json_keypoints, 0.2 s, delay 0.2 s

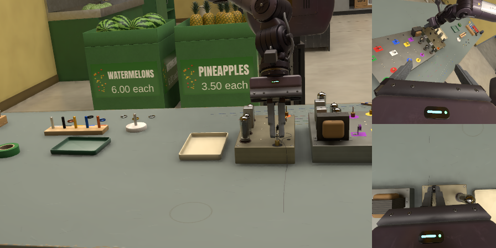R 732 -150 68, 49 -7 -87, -14 -99 0, 8. L 517 207 266, 19 -79 -59, -77 -49 41, 110. Camera 1713 -299 422, -95 -5 -31, -2 100 -9
{"right": {"points": [672.8, -142.1, 171.7, 733.9, -136.5, 67.6, 730.1, -163.8, 67.5]}, "left": {"points": [493.4, 301.9, 335.9, 466.4, 175.5, 292.1, 566.7, 239.3, 239.3]}}

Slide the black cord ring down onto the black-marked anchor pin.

{"right": {"points": [672.6, -142.1, 165.3, 733.8, -136.3, 61.3, 729.9, -163.9, 61.2]}, "left": {"points": [493.3, 301.9, 336.0, 466.4, 175.6, 292.1, 566.7, 239.4, 239.4]}}
